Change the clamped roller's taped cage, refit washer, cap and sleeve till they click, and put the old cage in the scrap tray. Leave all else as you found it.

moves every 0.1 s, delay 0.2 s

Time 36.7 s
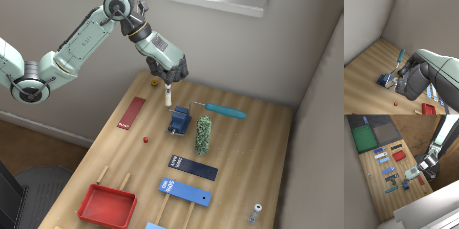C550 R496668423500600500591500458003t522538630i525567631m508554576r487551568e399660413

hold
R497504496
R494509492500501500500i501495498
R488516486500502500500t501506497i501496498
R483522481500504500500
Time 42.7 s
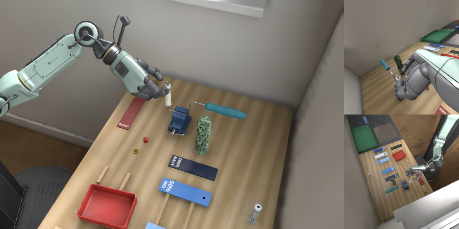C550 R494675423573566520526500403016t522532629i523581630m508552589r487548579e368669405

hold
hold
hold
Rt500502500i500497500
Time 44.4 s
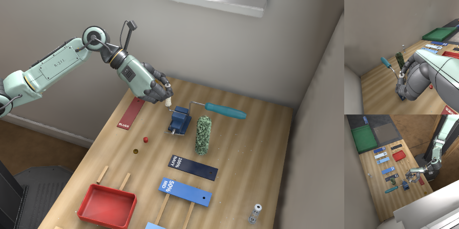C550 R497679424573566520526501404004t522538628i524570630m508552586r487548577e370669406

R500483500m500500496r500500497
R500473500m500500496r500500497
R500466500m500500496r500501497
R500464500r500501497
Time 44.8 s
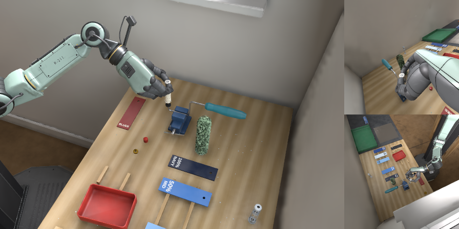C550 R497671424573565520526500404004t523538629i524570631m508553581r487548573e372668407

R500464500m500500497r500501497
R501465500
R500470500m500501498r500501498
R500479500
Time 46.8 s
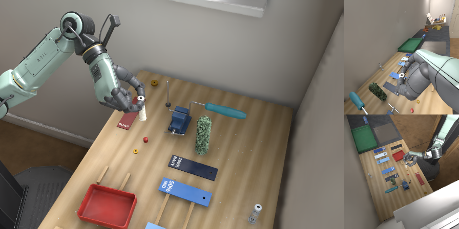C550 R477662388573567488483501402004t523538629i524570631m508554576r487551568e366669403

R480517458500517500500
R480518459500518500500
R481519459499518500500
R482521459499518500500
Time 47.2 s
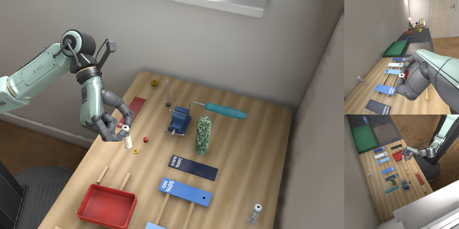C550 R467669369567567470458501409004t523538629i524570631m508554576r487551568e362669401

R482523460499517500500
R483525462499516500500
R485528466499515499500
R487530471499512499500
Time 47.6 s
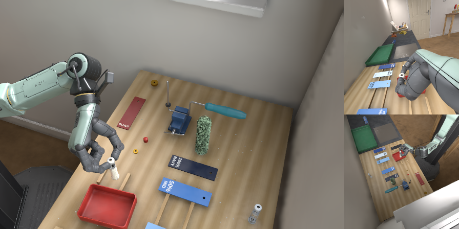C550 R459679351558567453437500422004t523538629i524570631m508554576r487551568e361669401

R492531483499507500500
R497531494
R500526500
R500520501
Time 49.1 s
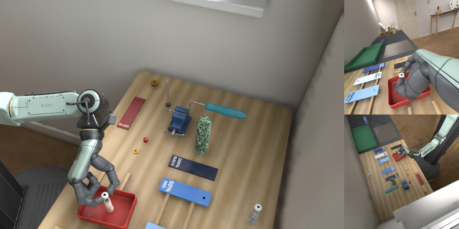C550 R455699342553565446429500430006t523537629i524571631m508554576r487551568e359669401

Rt500499500i500501500
Rt500495500i499506500m500500501r500500501
Rt500492499i499511499m500499506r500498506
Rt500494500i499508500m500500507r500499506
Rt499499500i499504500m500500507r500499506
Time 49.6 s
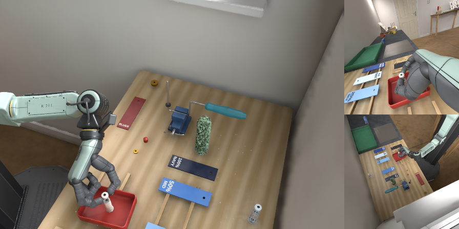C550 R455700342553566446429500430012t523534629i524575631m508553577r487551568e359669401

R499497501t499502500m500500507r500499506
R498493502m500499506r500499505
R496484504t500501500r500499504
R494474507m500500502
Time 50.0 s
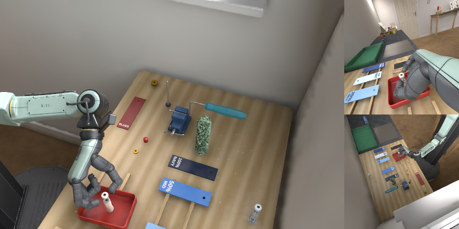C550 R455699343553566446429500430017t522531628i523581631m508553587r487549577e359669401

R502469505500497500500
R520469498500493500500
R537476493500489500500
R546486492500487500500
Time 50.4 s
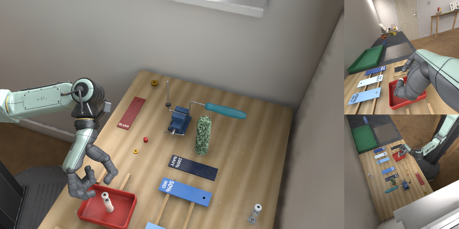C550 R455687345555566448431500428016t522531629i523581631m508552589r487548579e360669401

R549496493500486500500
R550501493500486500500
R550505493500486500500
R550507493500486500500
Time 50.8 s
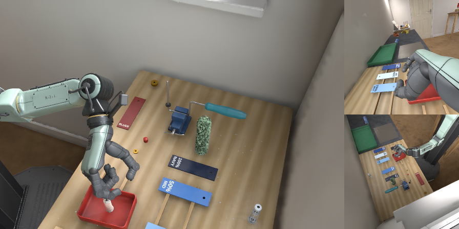C550 R476682342563566460446500416016t522531629i523581631m508552589r487548579e372668399

R550509494500486500500
R549510494501486500500
R549510494501487500500
R549510494500487500500
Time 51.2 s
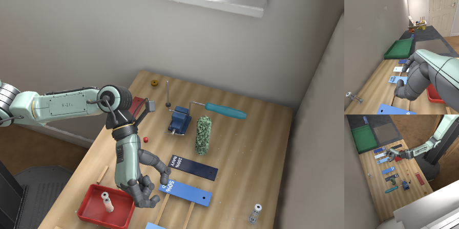C550 R498686339570567474465500406016t522531629i523581631m508552589r487548579e384666397

R550510495500486500500
R550510494500486500500
R550510495500487500500
R549509495501487500500
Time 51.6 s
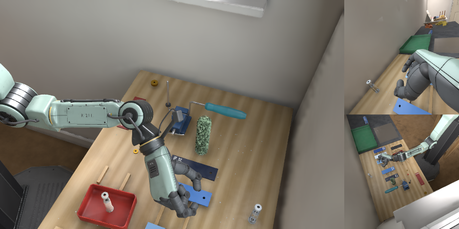C550 R520690337573567488484500401016t522531629i523581631m508552589r487548579e399661392

R546507496501487500500
R541505496500489500500
R531504497500492500500
R520502499500494500500
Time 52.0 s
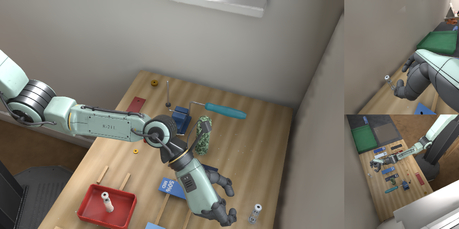C550 R539693336574568501501500400016t522531629i523581631m508552589r487548579e411654387

R510502500
hold
R500501500
hold
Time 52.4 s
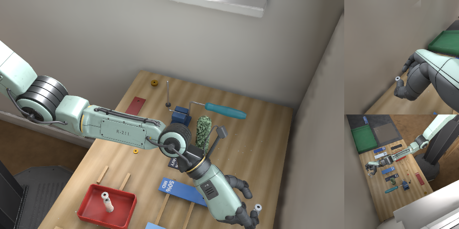C550 R549694335573568508511500401016t522531629i523581631m508552589r487548579e419647384

hold
R502503500
R505506501
R509510501
R512513501
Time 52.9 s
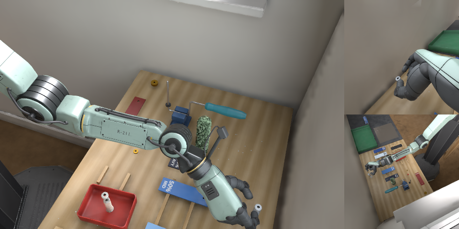C550 R550695335573568507510500401016t522531629i523581631m508552589r487548579e421646384

R510512501
R506507501
R502503500
hold
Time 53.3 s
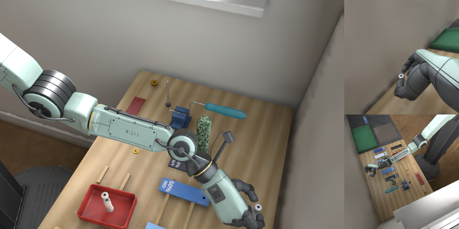C550 R554700335573568508511500401016t522531629i523581631m508552589r487548579e427641382

hold
hold
Rt500502500i500498500
Rt500505500i501495500
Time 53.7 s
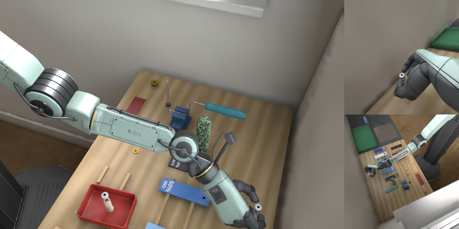C550 R555700335573568508510500401016t522531629i523581631m508552589r487548579e427641382

Ri501495500
Ri501495500
Ri500495500
Rt500501500i500495500
Rt500502500i500495500
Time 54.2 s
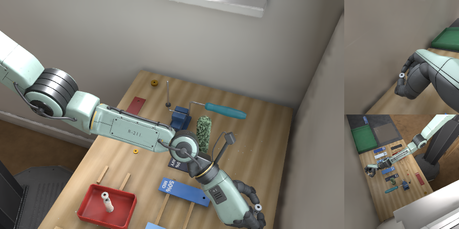C550 R555700335573568508510500401008t522536629i524575631m508552589r487548579e427641382

Rt500503500i501495500
Rt500499499i500499499
Rt500501499i500498498m500500499r500500499
Rt501504498i501496497m500500496r500500496
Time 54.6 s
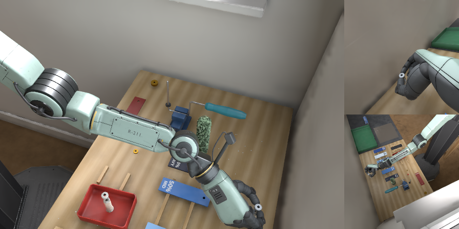C550 R555700335573568508510500401005t522537629i524571632m508552589r487548579e427641382

Rt501506498i501495498
R500499500t501506498i501494498m500500496r500500496
R500495500m500500496r500500497
R500489501m500500496r500500497
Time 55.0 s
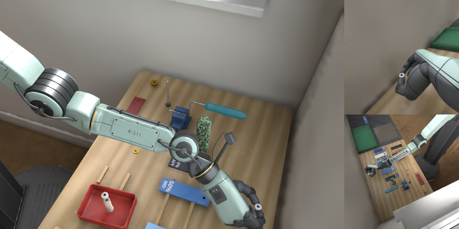C550 R555700335573568508510500401004t522538628i524570630m508553586r487548576e427641382

R497480505m500500496r500501497
R491474510500499501500m500500496r500501497
R485474515
R482476520500499500500m500500497r500501497
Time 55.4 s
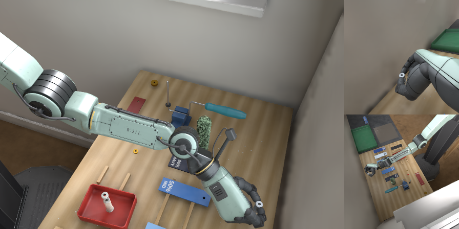C550 R554694337573568508511500401004t523538628i524570631m508553581r487549572e422645384

R480477524
R477476528500499500500i501494497m500501498r500501498
R474475531500498501500
R473475533500497501500m500501499r500501499
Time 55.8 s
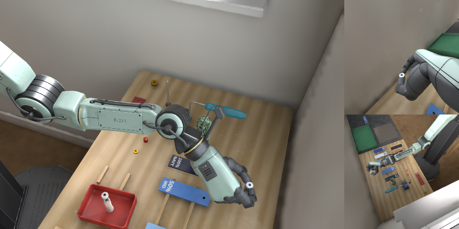C550 R545683346573568508512500401004t523538628i524570631m508553577r487550569e412654390

R473476535
R472477537500498500500
R472478537500497500500
R473479538
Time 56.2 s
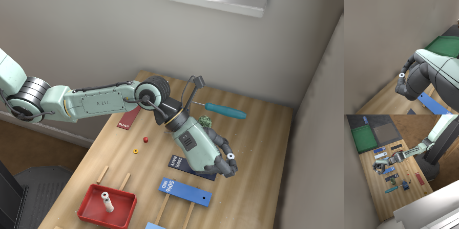C550 R533672361572569510515500401005t523538628i524570631m508554576r487551568e401660396

R474479539501498501500
R474480539500497501500
R474481539500497500500
R475481541
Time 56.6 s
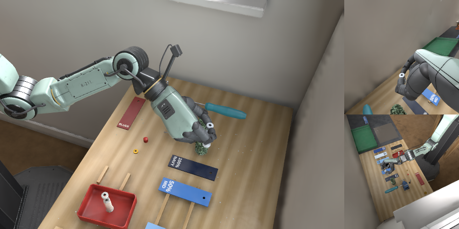C550 R521662378571569513518500402005t523538628i524570631m508554576r487551568e393663401

R476482542500498500500
R477483542500497500500
R477484543501497500500
R478485543501497500500
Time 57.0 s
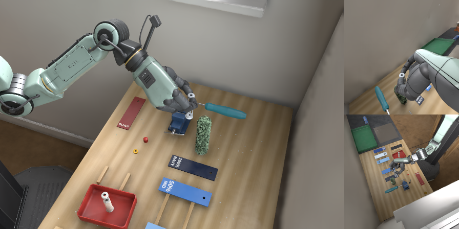C550 R510654396571569515521499402005t523538628i524570631m508554576r487551568e388665406

R480486543
R484488539500498500500
R487490533
R492493523501499500500
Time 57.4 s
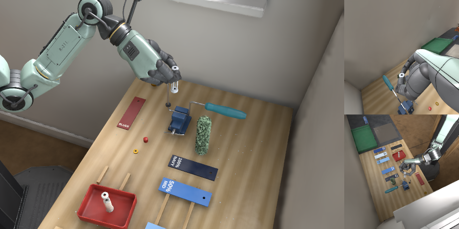C550 R500648415571568518524500403005t523538628i524570631m508554576r487551568e386665411

R496496514501499500500
R498498506
hold
hold
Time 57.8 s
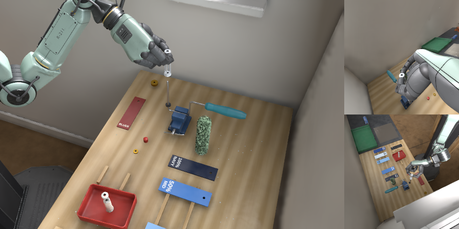C550 R497645424571568519526500403005t523538628i524570631m508554576r487551568e386665414

R500501499
R500504500
R501508500
R501514500
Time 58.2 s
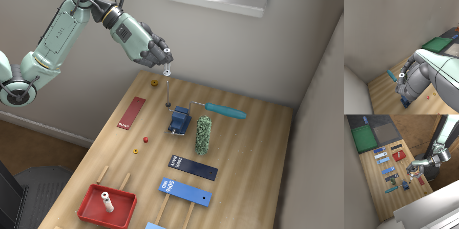C550 R497646424570568519526500403005t523538628i524570631m508554576r487551568e386665414

R501518500
R500515500
R500510500
R500507500
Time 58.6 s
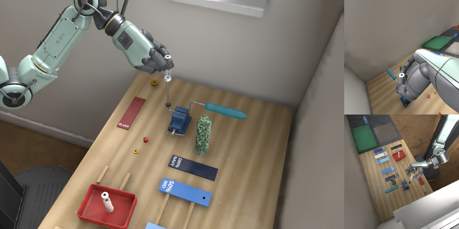C550 R497652424570568519526500403005t523538628i524570631m508554576r487551568e382666412

R500506500
hold
hold
hold
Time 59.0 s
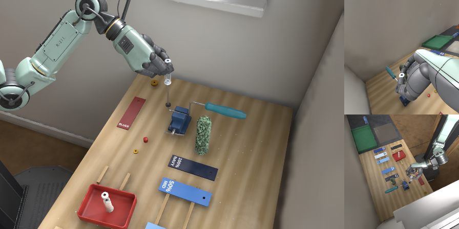C550 R497655424570568519526500403005t523538628i524570631m508554576r487551568e381666411

R500504500
R500510500
R499516500
R499521500
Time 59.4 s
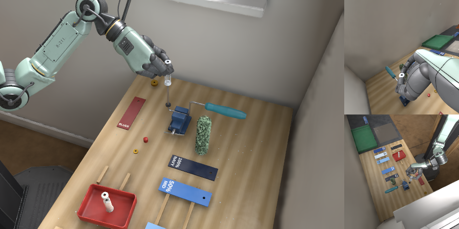C550 R497657424570568519526500403005t523538628i524570631m508554576r487551568e380667411

R500524500
R500525500
R500526500
R500526500
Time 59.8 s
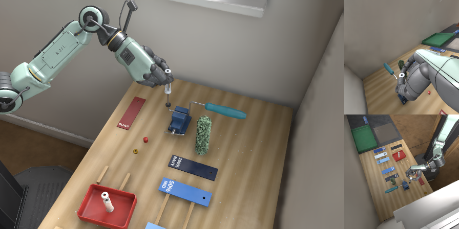C550 R497667424570568519526500403005t523538628i524570631m508554576r487551568e375668409

R500523500
R500520500
R500515500
R500509500
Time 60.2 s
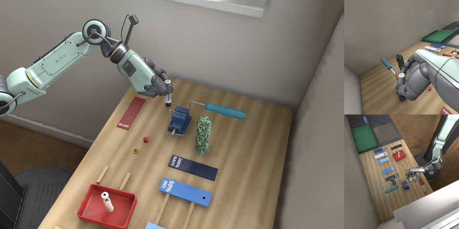C550 R497677424571568519526500403005t522538628i524570631m508554576r487551568e372668407

hold
hold
hold
R501501500t500504499i501495498
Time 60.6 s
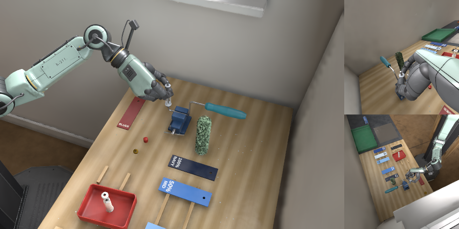C550 R497679424571568519526500403005t523538628i524570630m508554576r487551568e371668407

Rt500501500i500498500
Rt500499500i500501500
hold
Rt500499500i500501500
Rt500499500i500501500
Rt500497500i500503500
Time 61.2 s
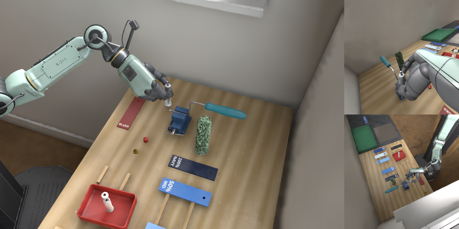C550 R497679424570568519526500403007t523537628i524571631m508554576r487551568e371668407

Rt500492502i499509500m500499504r500499503
Rt500494500m500499508r500498507
Rt500498500m500498509r500497508
R499499500t500502500m500500507r500498508
